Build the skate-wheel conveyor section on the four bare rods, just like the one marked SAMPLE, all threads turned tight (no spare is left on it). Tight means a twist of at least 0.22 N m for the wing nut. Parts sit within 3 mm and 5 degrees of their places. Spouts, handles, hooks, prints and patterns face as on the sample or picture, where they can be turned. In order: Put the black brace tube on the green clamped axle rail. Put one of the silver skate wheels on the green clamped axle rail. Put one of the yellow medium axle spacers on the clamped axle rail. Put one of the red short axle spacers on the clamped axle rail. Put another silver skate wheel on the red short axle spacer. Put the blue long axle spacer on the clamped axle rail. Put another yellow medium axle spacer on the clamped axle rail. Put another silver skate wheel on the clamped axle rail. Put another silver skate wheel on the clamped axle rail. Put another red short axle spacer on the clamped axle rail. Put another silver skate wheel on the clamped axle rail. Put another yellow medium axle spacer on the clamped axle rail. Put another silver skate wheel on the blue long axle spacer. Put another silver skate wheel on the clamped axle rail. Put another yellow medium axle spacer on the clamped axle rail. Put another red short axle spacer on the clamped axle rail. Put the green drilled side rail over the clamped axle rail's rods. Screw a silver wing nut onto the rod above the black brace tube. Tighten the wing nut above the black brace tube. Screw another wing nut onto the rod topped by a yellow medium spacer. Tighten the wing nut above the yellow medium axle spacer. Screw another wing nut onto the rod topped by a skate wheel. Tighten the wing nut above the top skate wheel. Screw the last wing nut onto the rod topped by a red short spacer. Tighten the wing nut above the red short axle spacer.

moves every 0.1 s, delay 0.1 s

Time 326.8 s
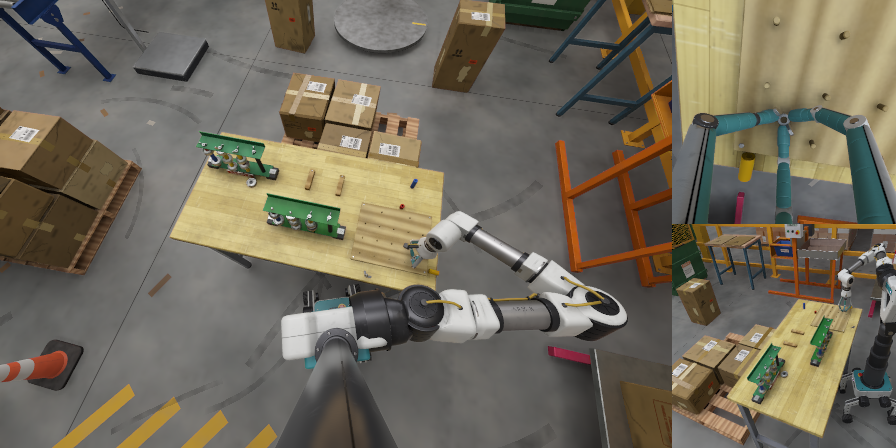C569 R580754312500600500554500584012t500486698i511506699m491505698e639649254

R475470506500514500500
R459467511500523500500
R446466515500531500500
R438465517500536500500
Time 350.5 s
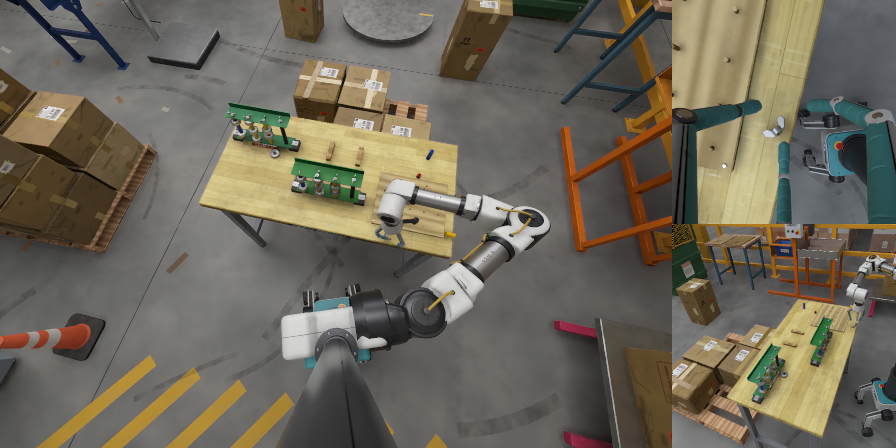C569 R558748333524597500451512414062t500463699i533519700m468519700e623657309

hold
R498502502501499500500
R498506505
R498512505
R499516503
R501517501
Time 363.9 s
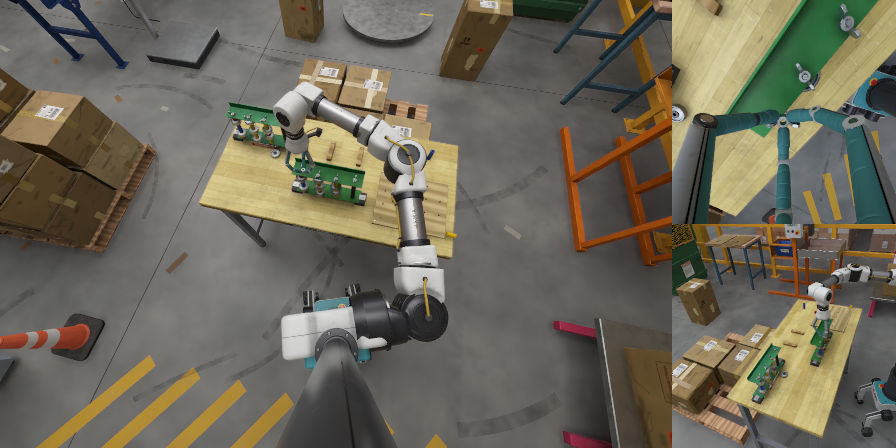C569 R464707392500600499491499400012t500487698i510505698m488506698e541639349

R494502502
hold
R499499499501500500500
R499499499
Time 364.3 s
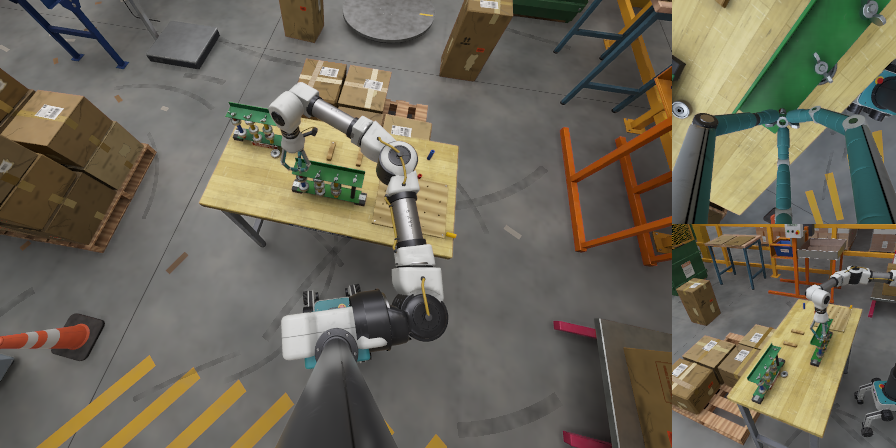C569 R460709394500600500491500400012t500487698i509505698m488506698e538640349

hold
R500500499
R501502499
R501505498
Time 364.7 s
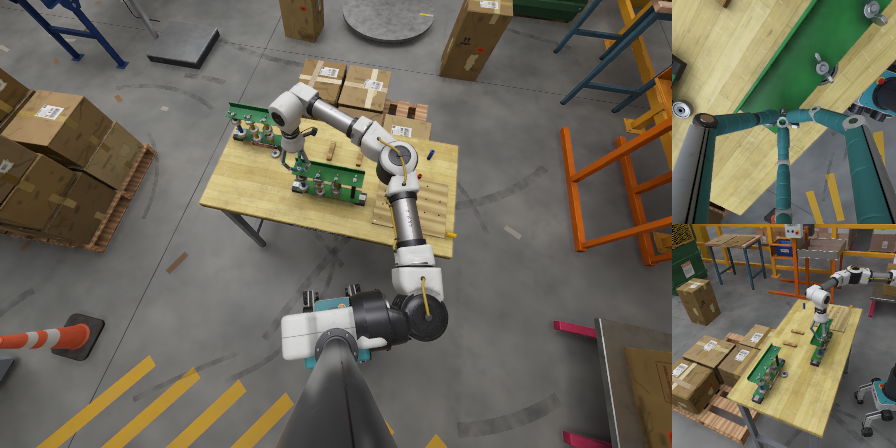C569 R460709394500600500491500400012t500487698i509505698m488506698e538640349

R501506498
R500506498
R499505499
R499505499
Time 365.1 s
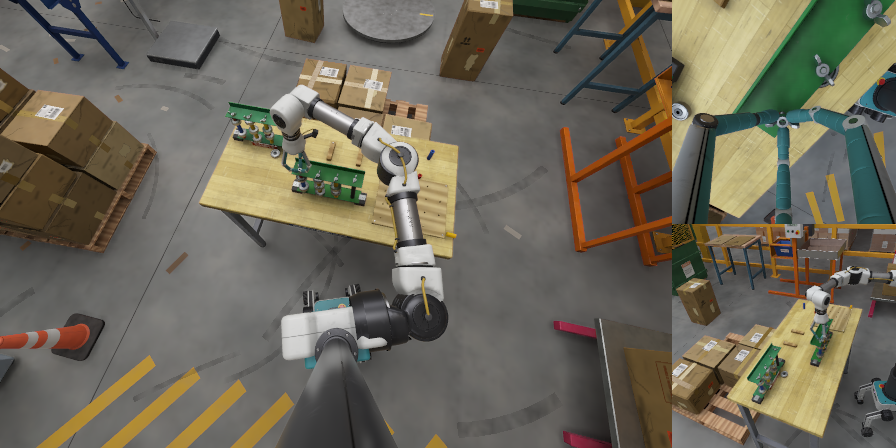C569 R461711394500600500491500400012t500487698i509505698m488506698e538641349

R499505499
hold
hold
hold
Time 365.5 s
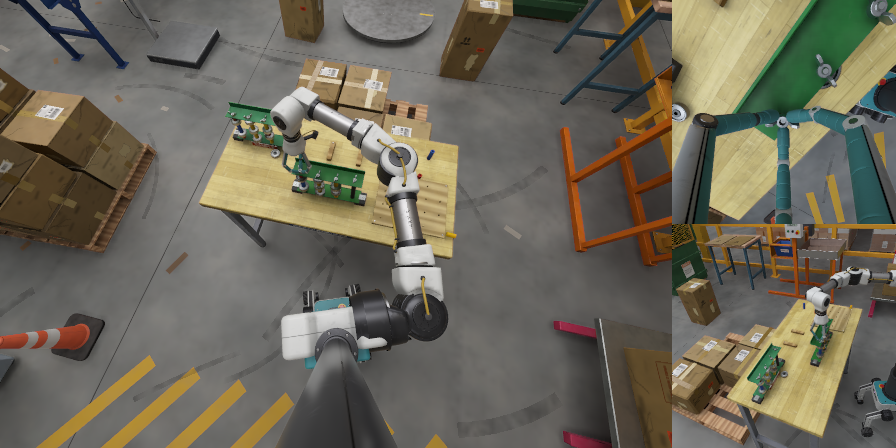C569 R461713394500600500491500400012t500487698i509505698m488506698e538642349

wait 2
R499501498t500504499i496497498m506496497
Rt500501500i499499500m502499500
R498500496t500499500i500501500m499500500
R497497494t500499500i501501500m499501500
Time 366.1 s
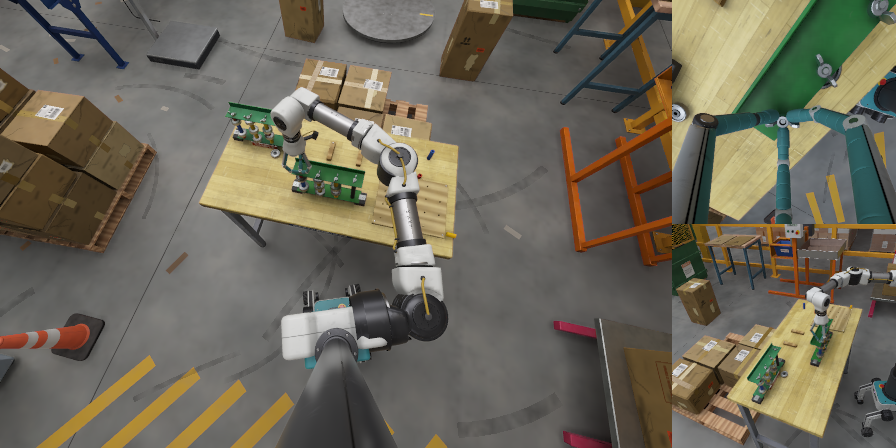C569 R461713394500600500491500400013t500486698i510504698m488506698e538642349

R496495491t500498500i501501500m498501500
R497495489t500498500i502502500m498502500
R503495488t500495499i506505500m495503500
R510496487t500489500i513511501m490506501
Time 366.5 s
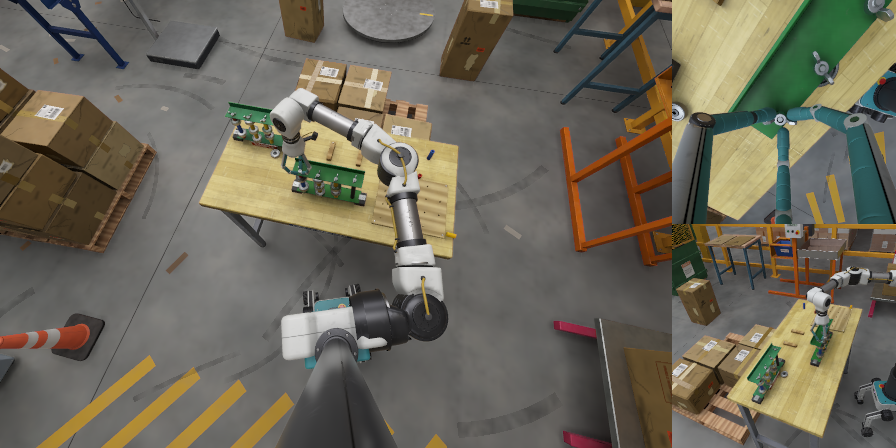C569 R460713392500600500491500400019t500481699i513504698m486507699e539642349

R513497482t500490500i513512501
R511499478t500491501i507505501m494504501
R502499476t500499500m498502500
R493499476t500503500
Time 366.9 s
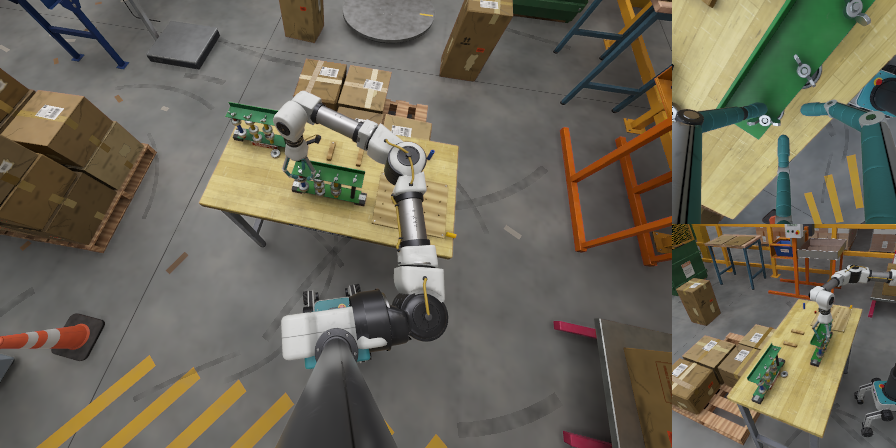C569 R463712388500600501491500400046t500469699i526516699m476513700e544641349

R483499481i499499500
R477499488
R474499497
R474499506
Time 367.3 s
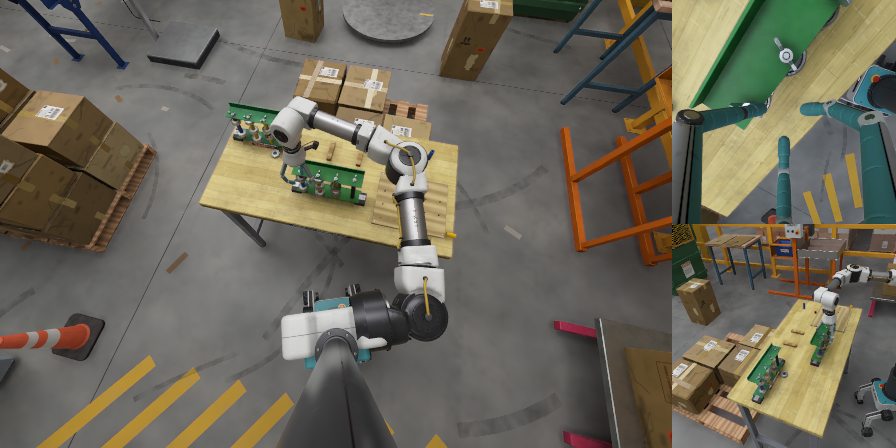C569 R460712382500600501491501400045t500470700i525514699m476514699e543641349

R479499515t500503500
R488500522
R501500524
R511500522t500497500
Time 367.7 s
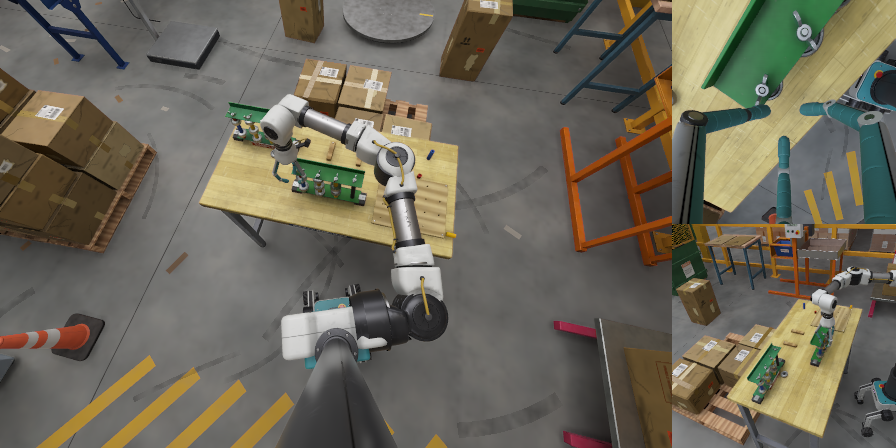C569 R454712386500600500491500400041t500475699i525514699m476514699e536641349

R520499515t500495500
R524499507t500494501
R525499495
R521499486t500496501
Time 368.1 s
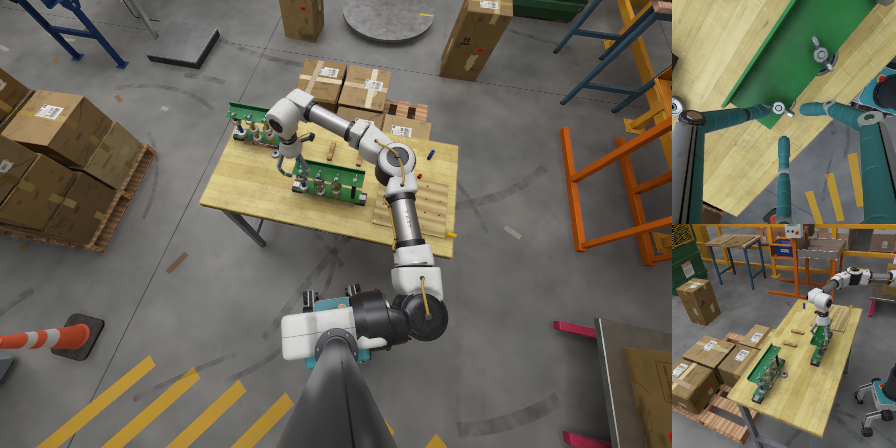C569 R459712391500600500491500400043t500473699i525514699m476514699e538642349

R514500478
R504500473
R493499474t500502500
R484499477t500504499
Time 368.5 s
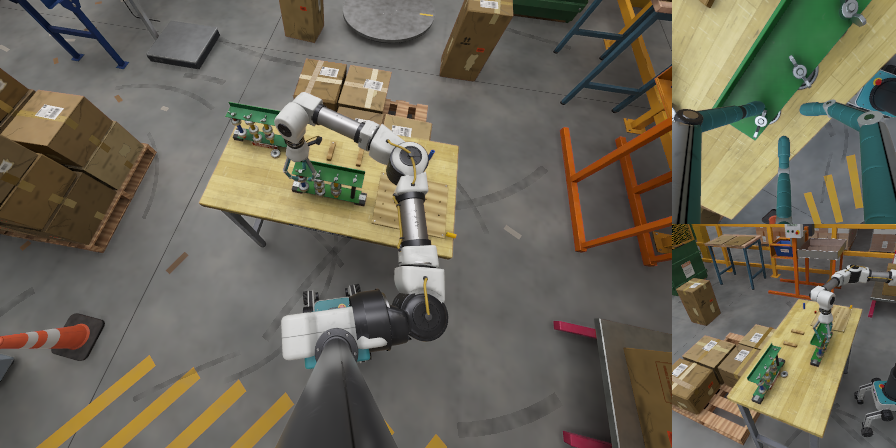C569 R464712388499600501491501400047t500467700i525514699m476514699e546641349

R477499486t500506499
R473499495t500508499
R474499506t500508499
R477499515
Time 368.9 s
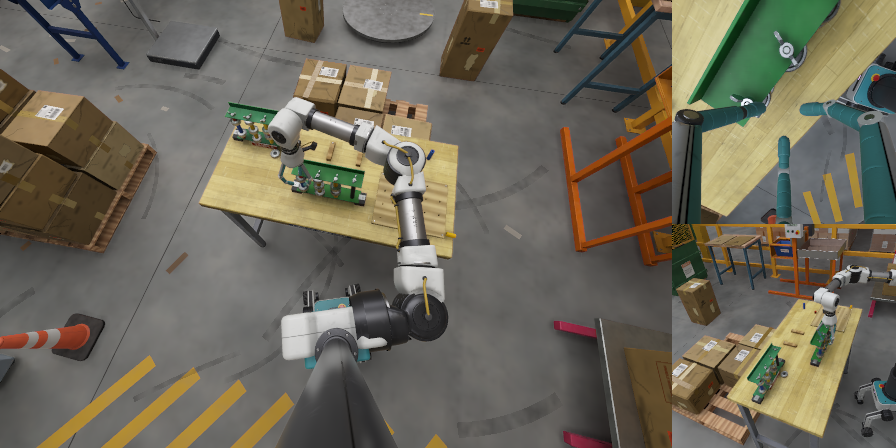C569 R459712382500600500491500400045t500470700i525514699m476514699e542641349

R487499521
R498499524t500498500
R510499521t500496500
R519499516t500495501
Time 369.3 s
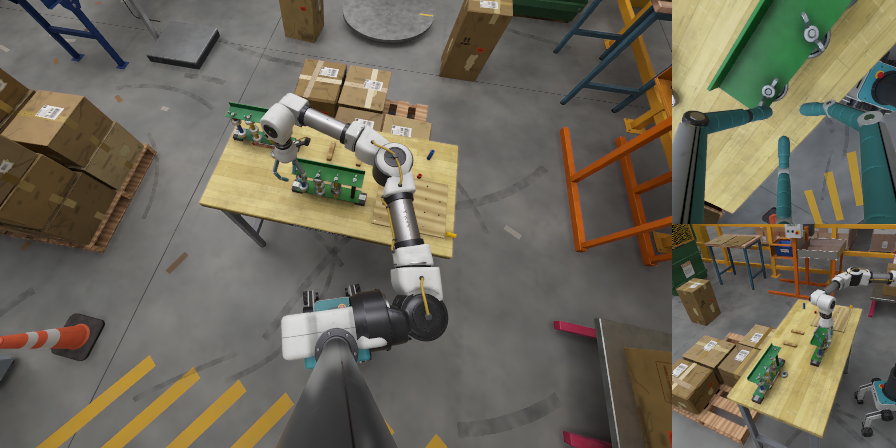C569 R454712388500600500491500400040t500477699i525514699m476514699e535642349

R524500507t500494501
R525500498t500494501
R519500495t500495501
R511499495t500496501
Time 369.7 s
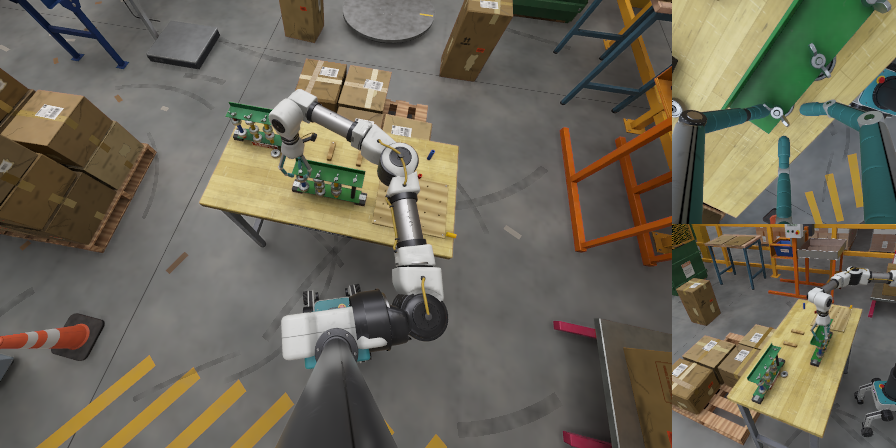C569 R461712391499600500491500400043t500473699i525514699m476514699e540642350

hold
R500499497t500501500
hold
Rt500503499
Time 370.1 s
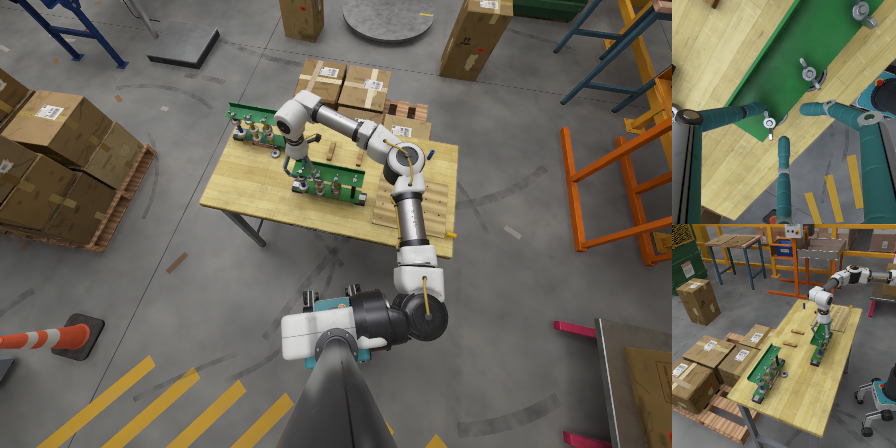C569 R463713390500600500491500400046t500468700i525514699m476514699e543642350

R500499496t500504499
R502499490t500505499
R503499482
R499499476t500505499
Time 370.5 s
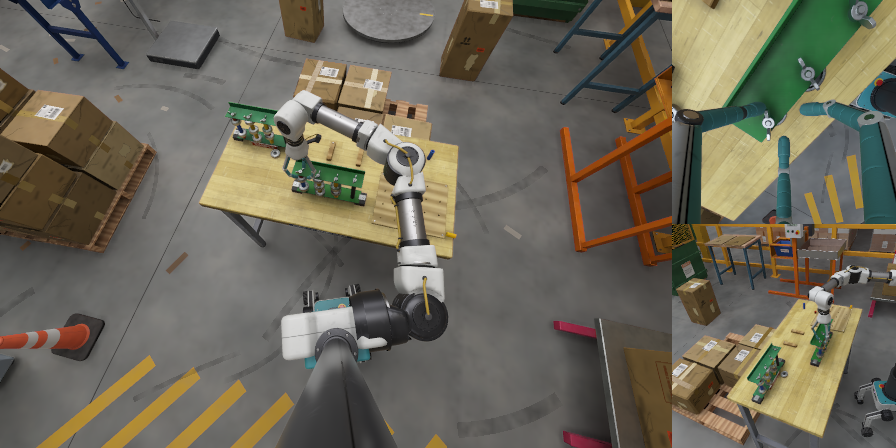C569 R464713390500600500491500400046t500469700i525514699m476514699e544642349

R493499474t500506499
R484499478
R477499485t500506499
R473499495
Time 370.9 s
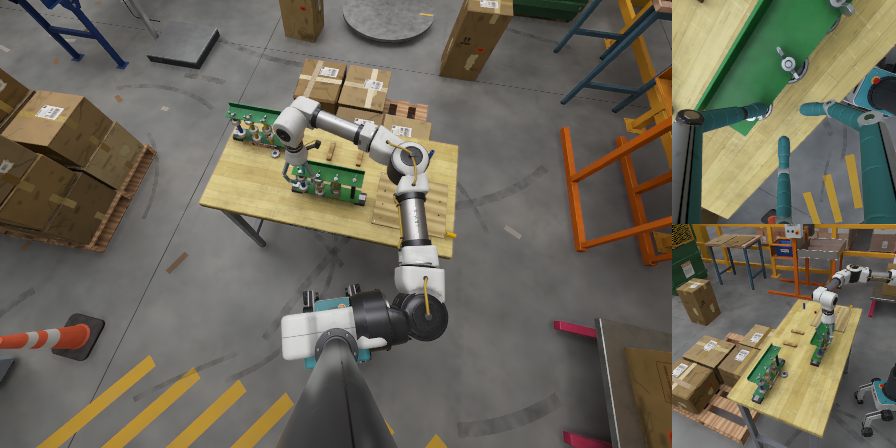C569 R462713383500600501491500400045t500470700i525514699m476514699e545641349

R474499505t500504500
R480499515
R488499522t500499501
R499499525t500496501
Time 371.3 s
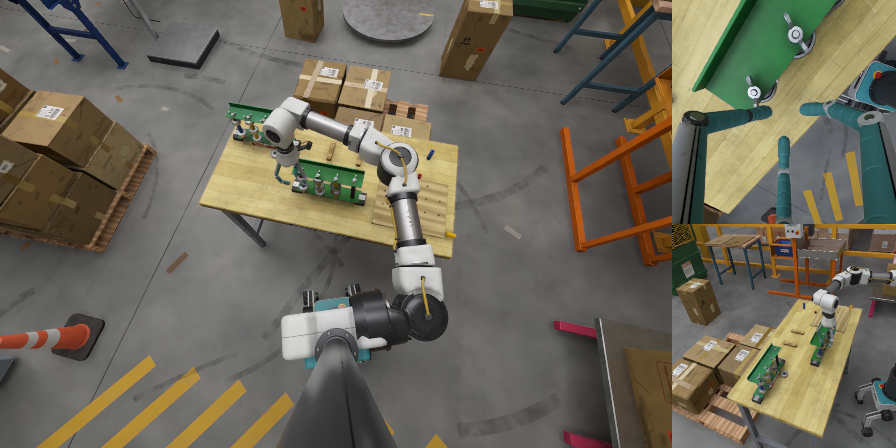C569 R455713383500600500491500400040t500478699i525514699m476514699e537642349

R509499523t500494501
R518500516t500493501
R524500508t500492501
R525500497
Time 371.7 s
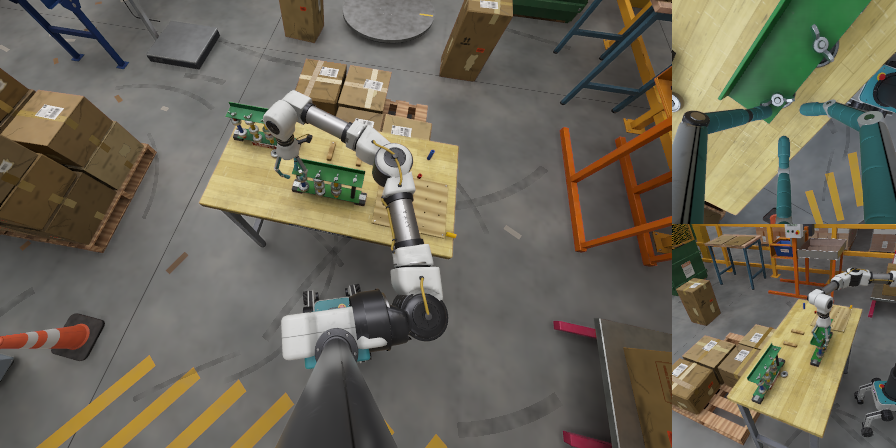C569 R457713391500600500491500400041t500476699i525514699m476514699e536642349

R523499488t500495500
R516499479t500497500
R507499474
R495499473t500502500
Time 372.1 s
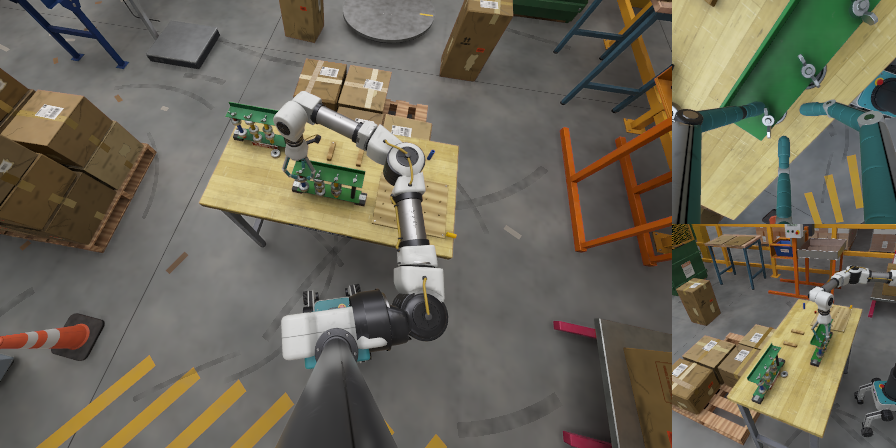C569 R463713390499600500491500400046t500468700i525514699m476514699e545642350

R485499477t500504500
R477499485t500506499
R473499493t500508499
R473499504t500508499
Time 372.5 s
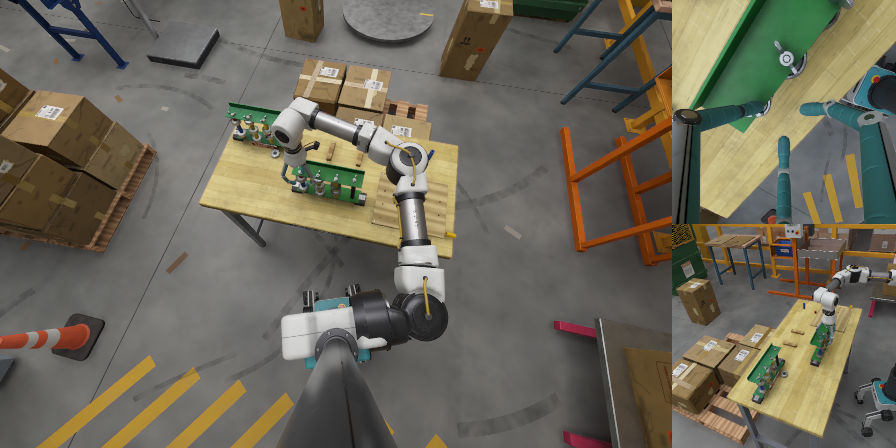C569 R461713382500600501491501400048t500466700i525514699m476514699e544642349

R477499513t500506499
R486500521
R496500524
R508500522t500497501
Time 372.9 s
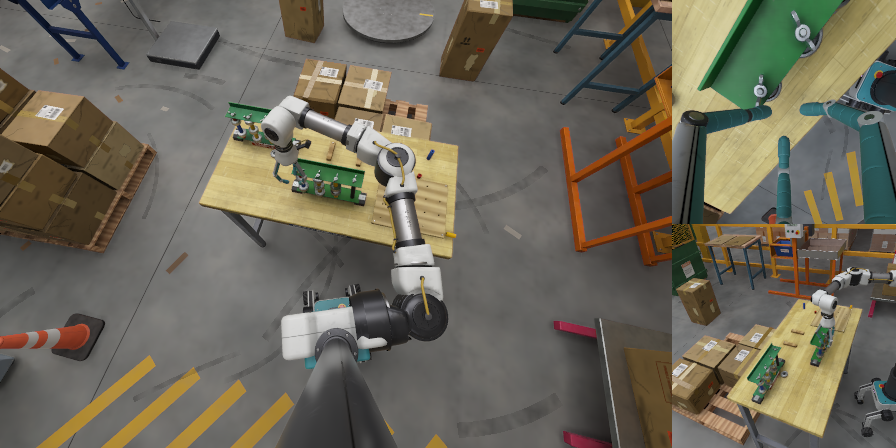C569 R454713385500600500491500400040t500477698i525514699m476514699e536642349

R517499517t500495501
R523499508t500494502
R525499499t500493501
R521499488t500494501
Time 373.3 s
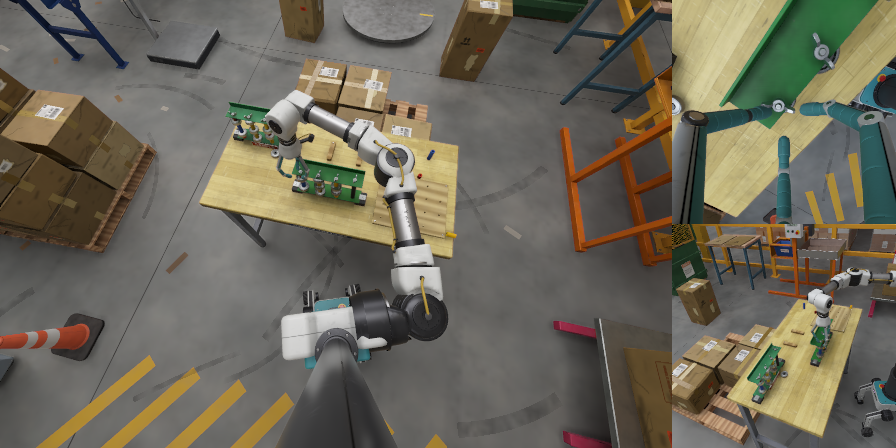C569 R458713391500600500491500400041t500475699i525514699m476514699e538642350

R515499482t500495501
R508499483
R503498488t500501500
R500494493t500504499
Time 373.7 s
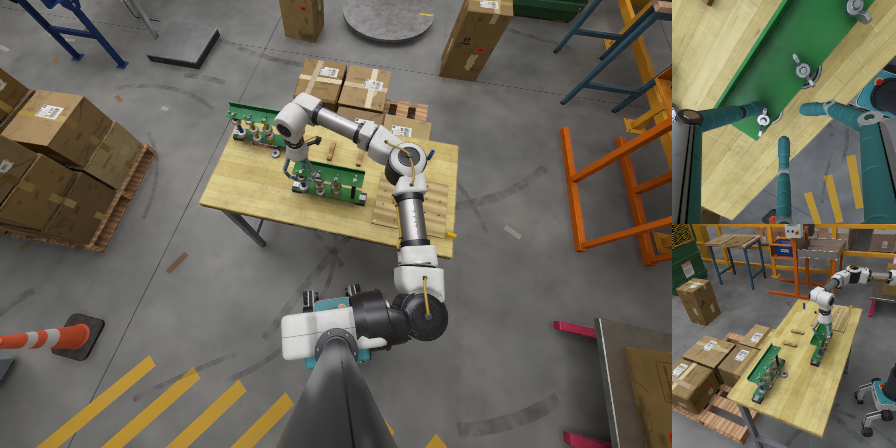C569 R464713388499600501491501400047t500467701i525514699m476514699e545642350

R498488498t500505499
R492484512t500506499
R486482524t500506499
R486487525t500505499
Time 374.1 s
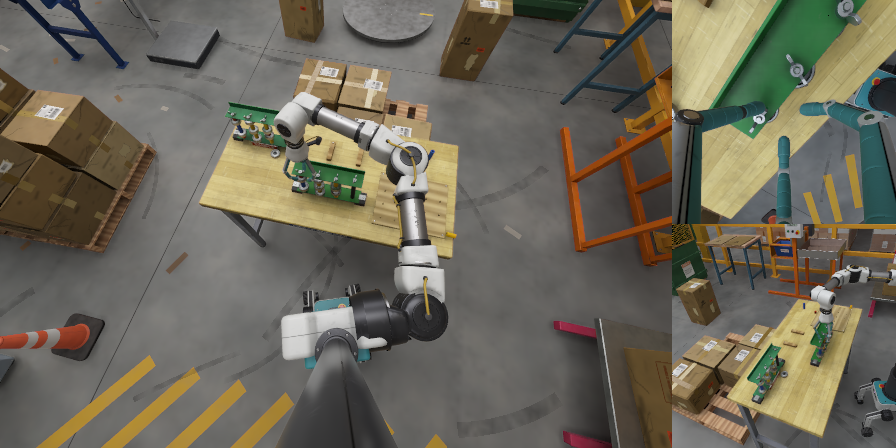C569 R463711387500600500491500400046t500469700i525514699m476514699e544641349

Rt500501500
Rt500499500
hold
R499498499
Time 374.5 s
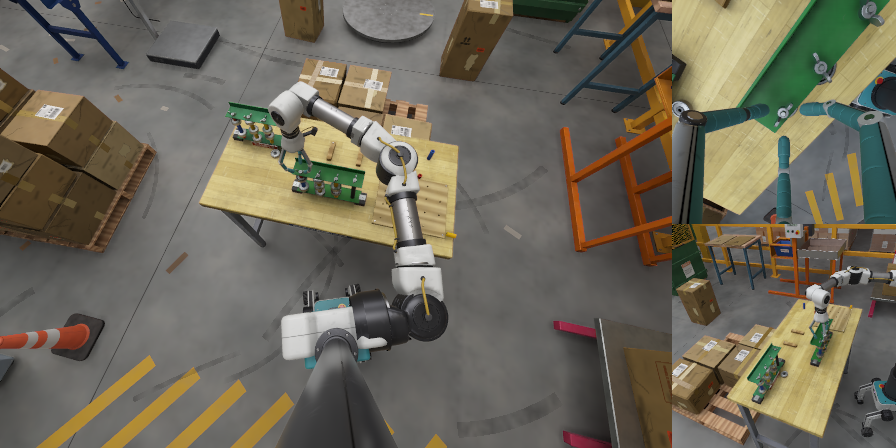C569 R460708394500600500491500400043t500473700i525514699m476514699e538640349

hold
R499499499500497500500t500503500i498499500m502499500
R499499499500482500500t500509500i493496500m507496500
R499500499500465500500t500501500i499499500m502499500
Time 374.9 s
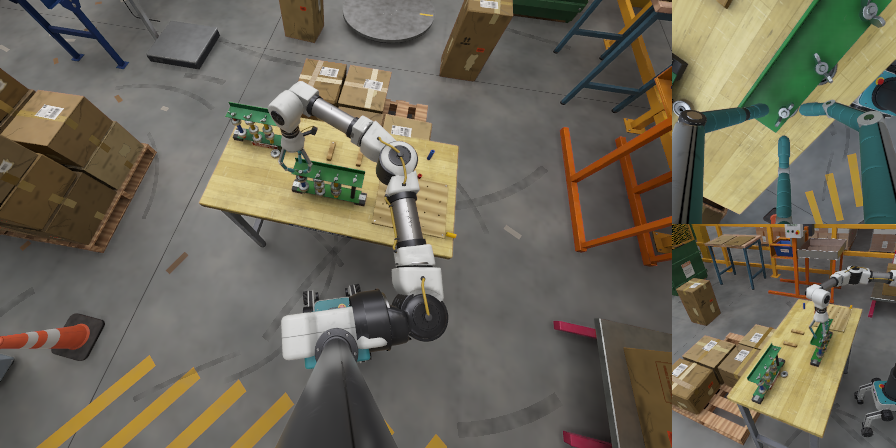C569 R460708394500600500492500400041t500474700i523514699m477513699e538640349

R499500499500451499500t500508498i489494497m511494497
R499500499501444499500t500503500i498499500m502499500
R499500498501442499500i497498501m503498501
R499501498500444500500t500501500i499499500m501499500
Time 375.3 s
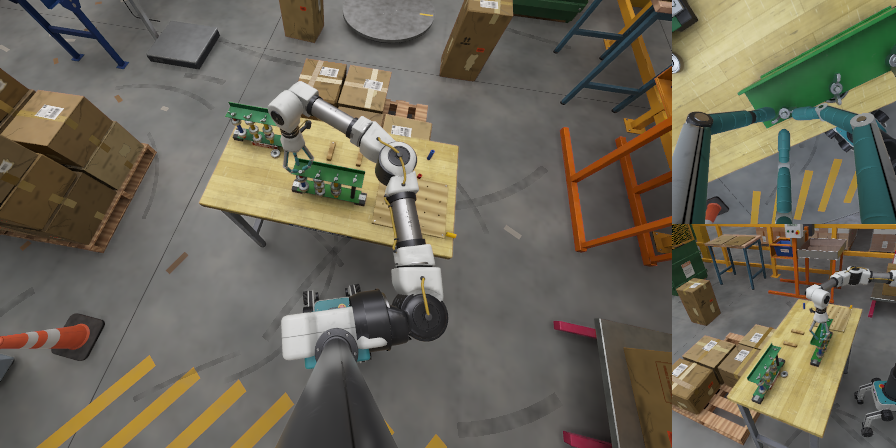C569 R460708394500600500541500409025t500481699i516510698m484509699e537641349

R499505498500458500500t500513496i484490494m517490494
R499509499t500502500i499499500m501500500
R499512499t500504499i495497499m505497499
R499512499t500494503i508505504m491505504
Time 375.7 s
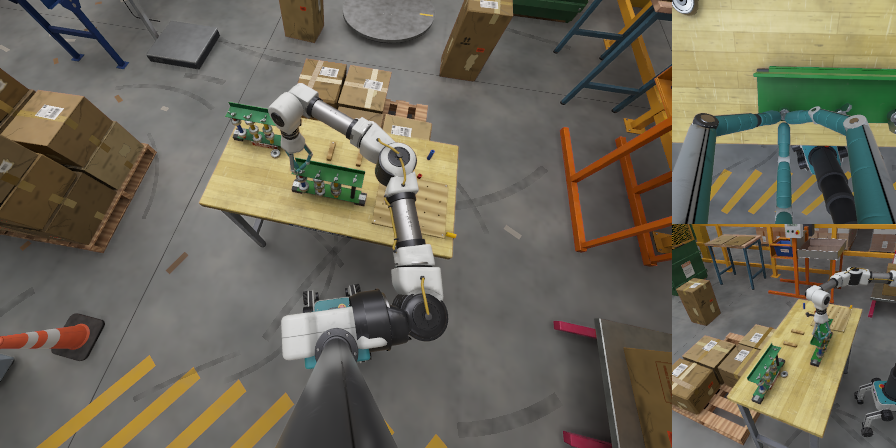C569 R460709394500600500574500433005t500489697i507504696m494504696e537642349

R499509499m495503502
R499506498500503500500t500496502
R499503498500522500500
R499501498500544500500
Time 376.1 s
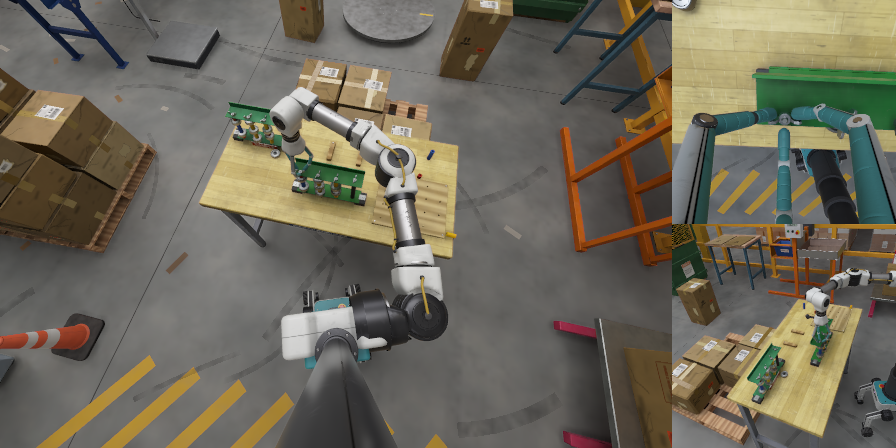C569 R460713394500600500575500434021t500483700i515509700m485509700e538643349

R499500499500563500500
R499499499500571500500
R499499498500574500500i498503500
R499499497500575500500e500496499
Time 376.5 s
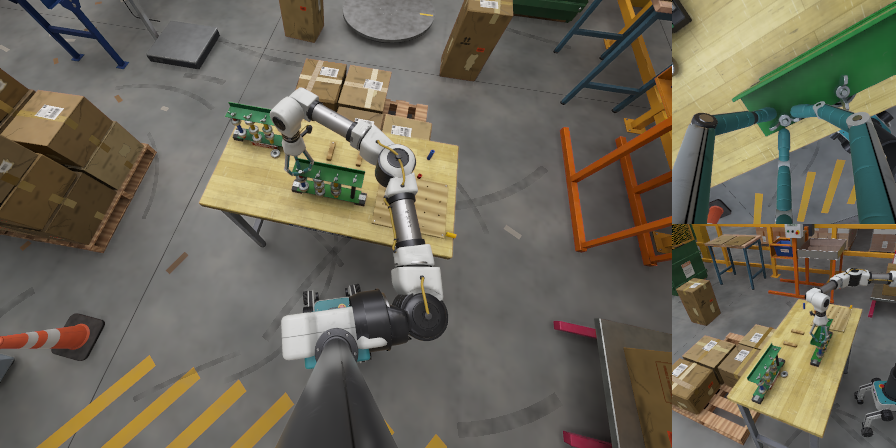C569 R460713394500600500522500402022t500483700i517506700m485509700e537643349

R499499497500576500500i497504500
R498499498500572500500
R497499497500553500500i496507500
R496499497500531501500
